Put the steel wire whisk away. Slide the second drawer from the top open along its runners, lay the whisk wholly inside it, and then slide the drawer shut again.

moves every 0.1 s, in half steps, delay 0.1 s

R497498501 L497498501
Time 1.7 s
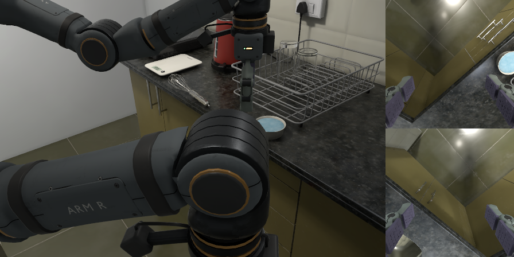C532 R501596301500600500521500598106e422556318 L523580407500600500521500598106e448551423

R497500501 L497500501
R497508501e503504499 L497508501e503506499
R497520501e503518499 L497520501e503518499
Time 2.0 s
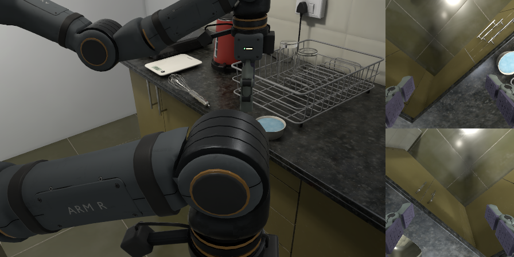C532 R501596301500600500521500598106e422556318 L523580407500600500521500598106e448551423

R496534502e503532499 L497534501e503532499
R497546501e503540499 L497546501e503540499
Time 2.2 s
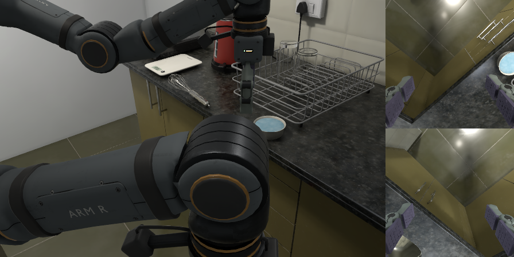C532 R501598301500600500521500598106e422558318 L523582407500600500521500598106e448552423

R497556501e503546499 L497556501e500548500
R497560501e503548499 L496560499e500550500
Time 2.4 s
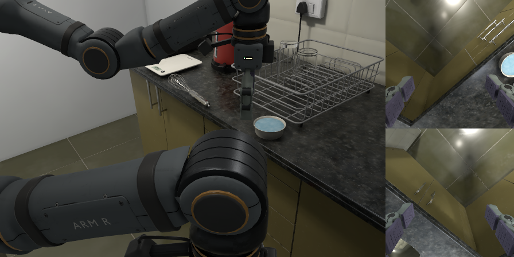C532 R501602301500600500521500598106e422562318 L523586407500600500521500598106e448556423

R497556501e503548499 L497556501e500548500
R497550501e503546499 L497550501e503546499
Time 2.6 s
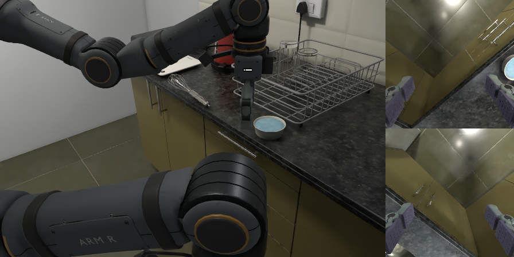C532 R501608301500600500521500598106e422567318 L523592407500600500521500598106e448562423

R497548501e503546499 L497548501e503546499
R497548501e503546499 L497548501e503546499
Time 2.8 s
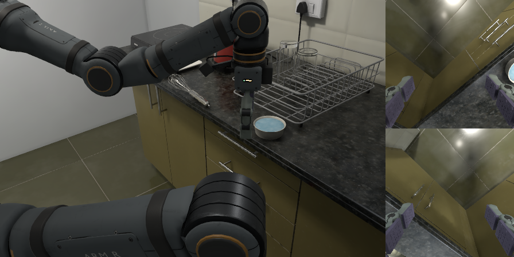C532 R501613301500600500521500598106e422572318 L523597407500600500521500598106e448566423

R497548501e503546499 L497548501e503546499
R497548501e503546499 L497548501e503546499
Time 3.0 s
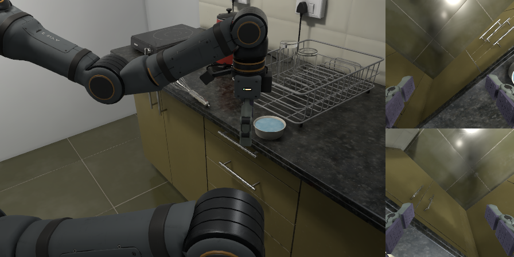C532 R501618301500600500521500598106e422576318 L523601407500600500521500598106e448571423

R497552501e503546499 L497552501e503548499
R497552501e503546499 L497552501e503548499
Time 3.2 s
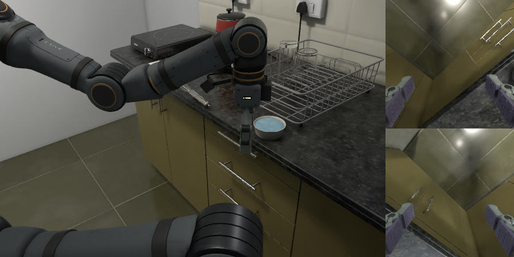C532 R501623301500600500521500598106e422581318 L523606407500600500521500598106e448576423

R497550501e503546499 L497550501e503548499
R497548501e503548499 L497548501e503548499
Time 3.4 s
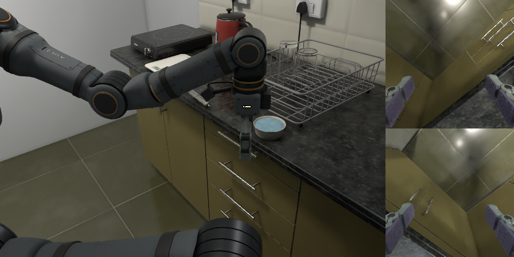C532 R501628301500600500521500598106e422586318 L523611407500600500521500598106e448581423

R497550501e503548499 L497550501e503548499
R497550501e503548499 L497552501e503548499
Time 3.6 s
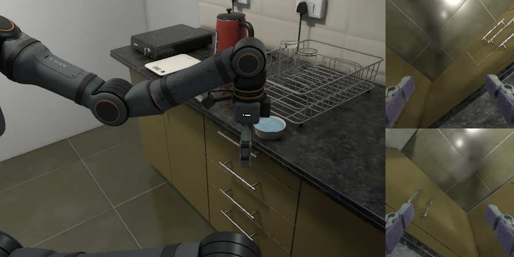C532 R501632301500600500521500598106e422591318 L523616407500600500521500598106e448586423

R497550501e503548499 L497550501e503548499
R497546501e503548499 L497548501e503548499
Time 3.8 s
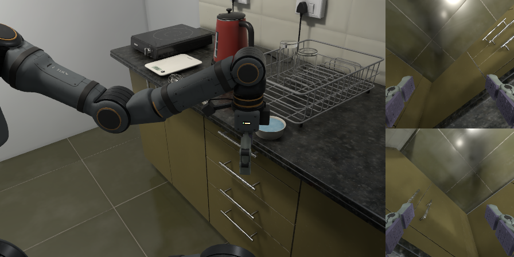C532 R501637301500600500521500598106e422596318 L523621407500600500521500598106e448591423

R497540501e504546501 L497540501e504544498
R497530501e506534499 L497530501e504534498
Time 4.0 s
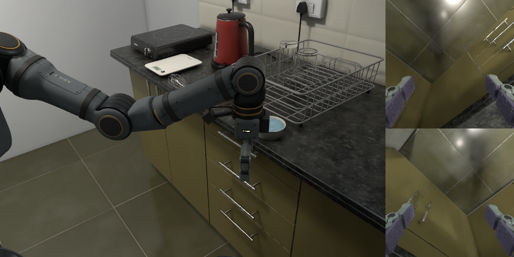C532 R501642301500600500521500598106e422601318 L523626407500600500521500598106e448595423

R497516501 L497516501
hold
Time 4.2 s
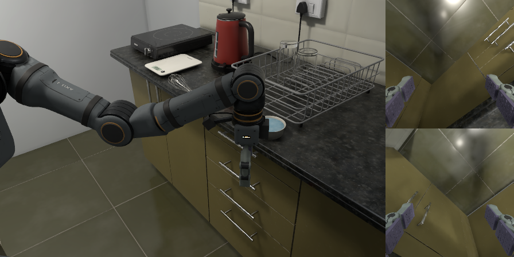C532 R501645301500600500521500598106e422605318 L524629407500600500521500598106e448599423

hold
L494512513502504497460
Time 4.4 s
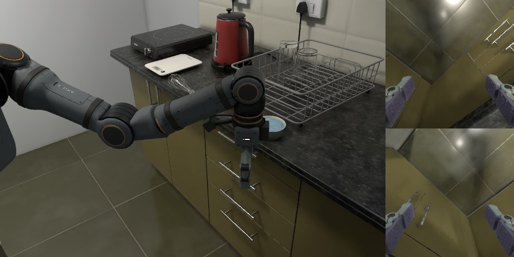C532 R501646301500600500521500598106e423606318 L524630407500600500521500598106e448600423

L494526527504506493460
L493546551510512488460
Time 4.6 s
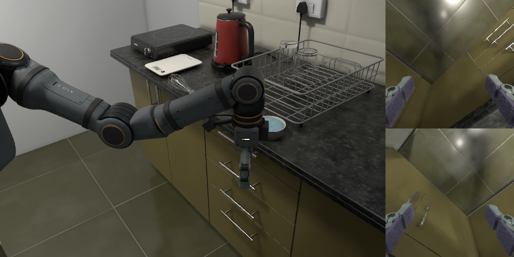C532 R501646301500600500521500598106e423606318 L523630408500600500522499598106e448601423

L491560568513516484500
L486572582518520481460
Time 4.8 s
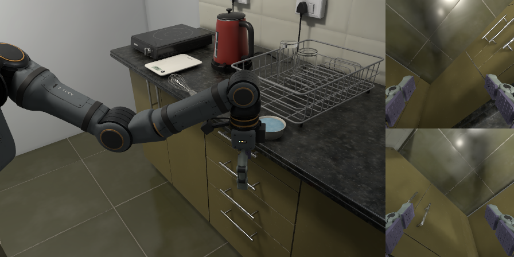C532 R501646301500600500521500598106e423606318 L523634411504600503524496597101e446605425

L484578590519522479460
L480580595522524478461
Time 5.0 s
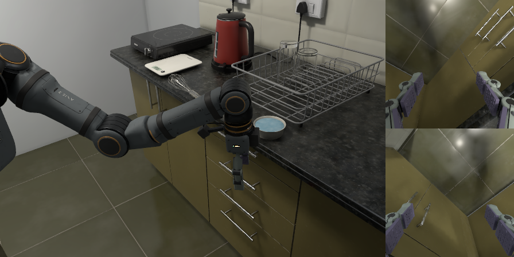C532 R501646301500600500521500598106e423606318 L522640418510599507530490595077e441612429

L479580597522524478500
L478578598524524478500
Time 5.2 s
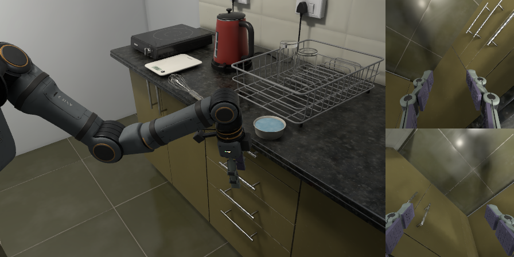C532 R501646301500600500521500598106e423606318 L521648427517598512536482592047e435619434

L478574598525524476500
L477572600525526476500
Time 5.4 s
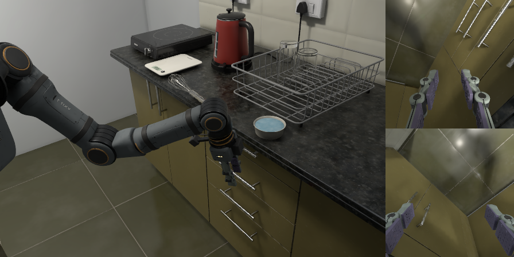C532 R501646301500600500521500598106e423606318 L519655436525595517541473587038e428625440

L477570600525528476500
L477568600524528478500
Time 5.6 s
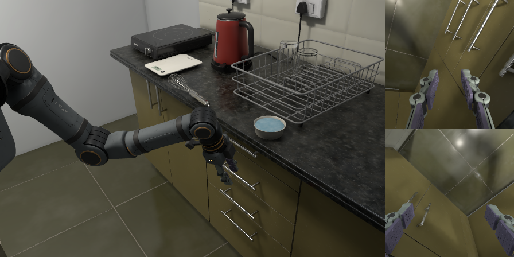C532 R501646301500600500521500598106e423606318 L517662445534591523546463581038e420630446

L479566601525528476500
L479562601525528476500
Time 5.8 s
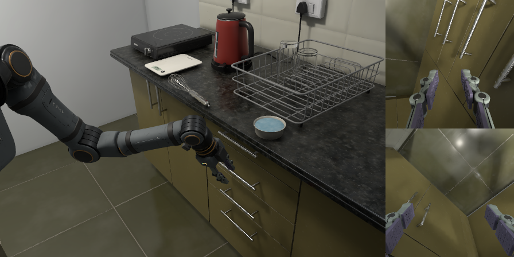C532 R501646301500600500521500598106e423605318 L516667452541588525549456575038e412632454

L479560601526528479500
L480556602524528478500
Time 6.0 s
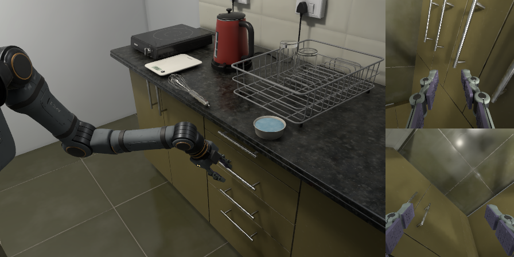C532 R501646301500600500521500598106e423605318 L514675464551581529552444564038e404632462

L484554604523530479500
L489552600520530480500
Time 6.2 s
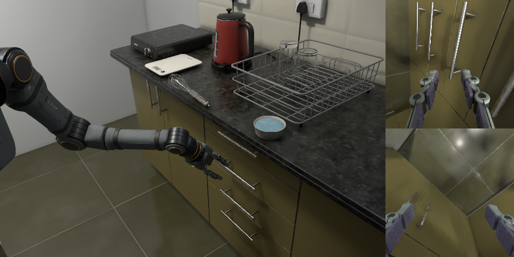C532 R501646301500600500521500598106e423605318 L512680473559575530554436555038e398631469

L495550595518526483500
L511548574513518487500
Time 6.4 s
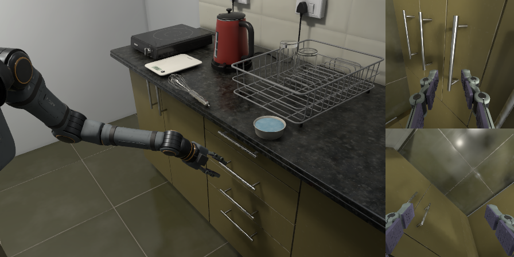C532 R501646301500600500521500598106e423605318 L511685482566569528555429545038e394628476

L528546552508510491500
L543544533
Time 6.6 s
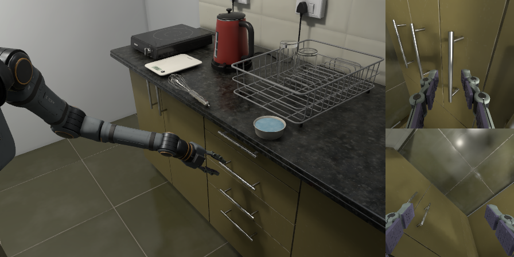C532 R501646301500600500521500598106e423605318 L512690490571565527554425538038e394626478

L545544523
L539534514
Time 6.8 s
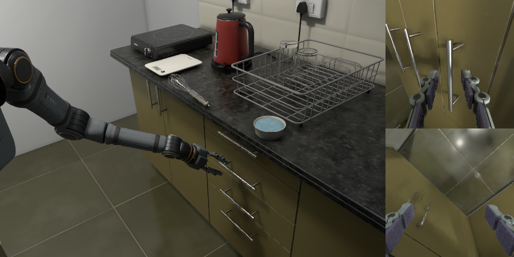C532 R501646301500600500521500598106e423605318 L516694494573563526554423535038e398627475

L527522506
R496498499 L515510503
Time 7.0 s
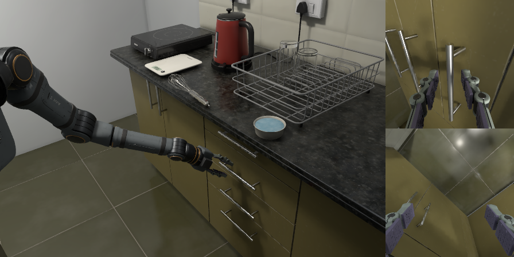C532 R501646301500600500521500598106e423605318 L520698495573563526554423535038e404628472

hold
L501498498500500500500
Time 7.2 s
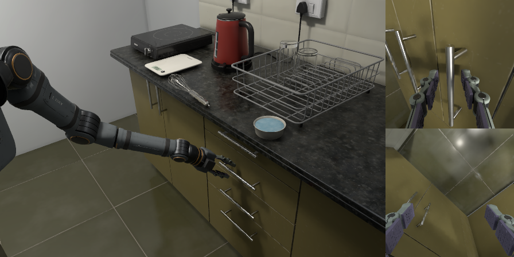C532 R501646301500600500521500598106e423606318 L521700496573563526554423535038e407628470

hold
hold
L502498501500500500462
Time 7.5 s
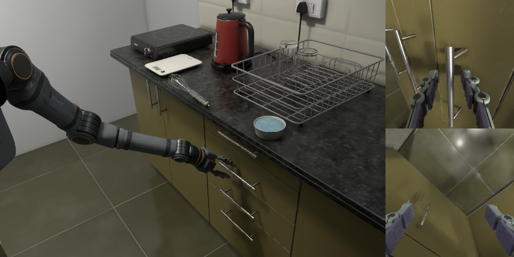C532 R501646301500600500521500598106e423606318 L522700496573563526554423535038e408628470

L503498502
hold
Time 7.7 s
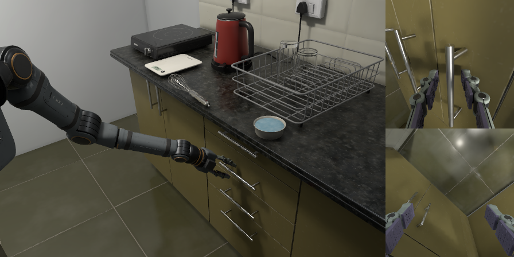C532 R501646301500600500521500598106e423606318 L522700496573563526554423535038e408628470

L499496497
L488496492
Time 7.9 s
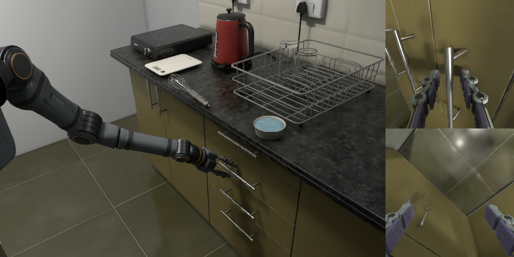C532 R501646301500600500521500598106e423606318 L523700496573563526554423535029e409627469

L477496485
L459496475
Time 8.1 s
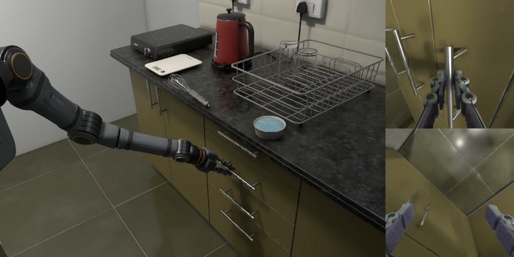C532 R501646301500600500521500598106e423606318 L522700496573563526554423535011e408628469

L440496463
L422496451
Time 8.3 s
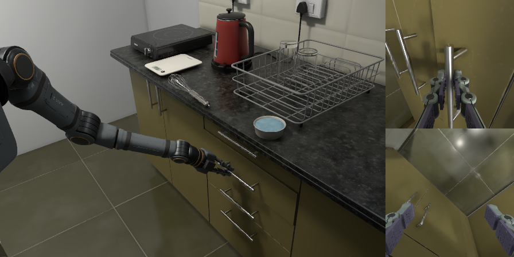C532 R501646302499600500521500598106e423606318 L520700495573563526553423535011e405628470

L412496444
L407496438
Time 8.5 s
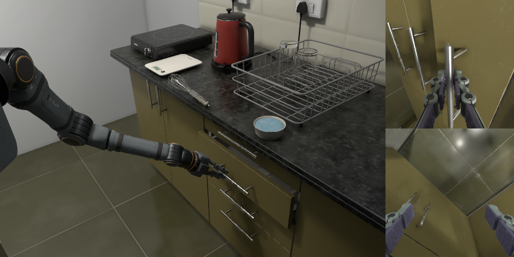C532 R501646301500600500521500598106e422606318 L514700490573563527553423535011e397630472

L402496435
L398496433
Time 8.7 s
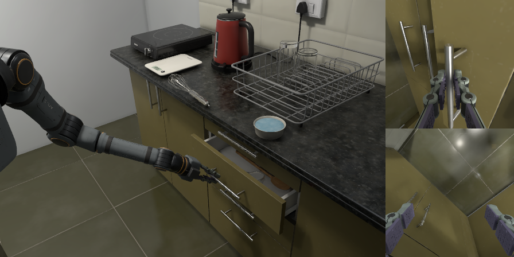C532 R501646301499600500521500598106e422606318 L505700485573563527553423535011e389630473

L398496433
L398496433
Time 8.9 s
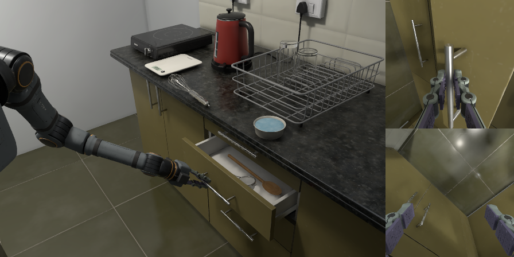C532 R501646302499600500521500598106e423606318 L496700479573563527553423535011e380630473

L398496433
L397496432
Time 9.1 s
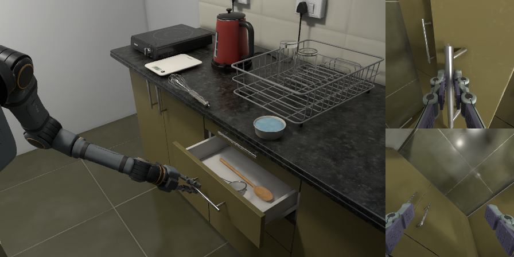C532 R501646302500600500521500598106e423606318 L487700473573563527553423535011e372630471

L397496432
L395496431
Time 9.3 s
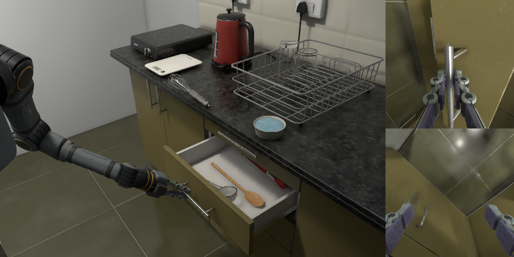C532 R501646302500600500521500598106e423606318 L478700467573563527553423535011e364630468

L397496432
L402496435
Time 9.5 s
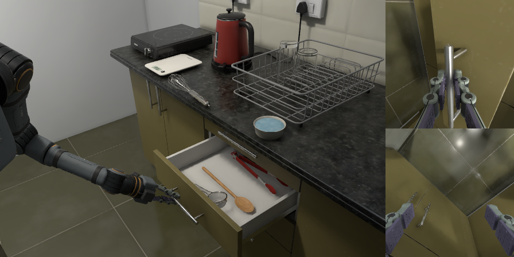C532 R501646302500600500521500598106e423606318 L468700461573563527553423535011e355629464

L408496439
L422496448
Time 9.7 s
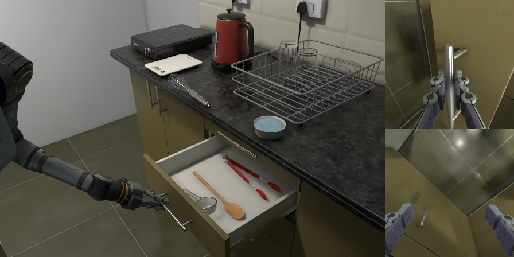C532 R501646302500600500521500598106e423605318 L459700455573563527553423535011e347627457

L435496457
L452496468
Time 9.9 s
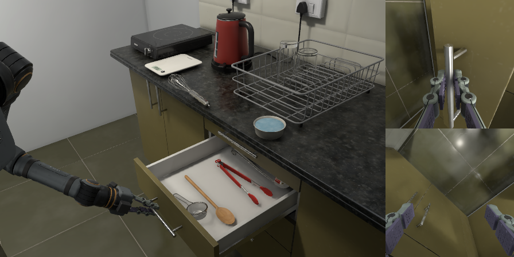C532 R501646301500600500521500598106e423605318 L451700450573563527553423535011e340624451

L463496476
L478496486
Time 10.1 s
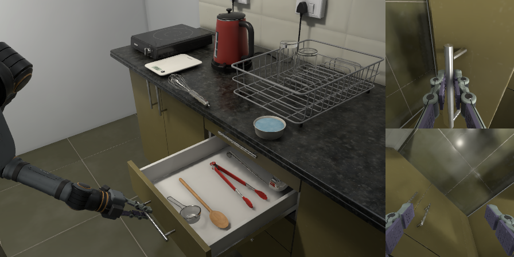C532 R501646301500600500521500598106e423605318 L447700447573563527553423535011e337622446

hold
hold
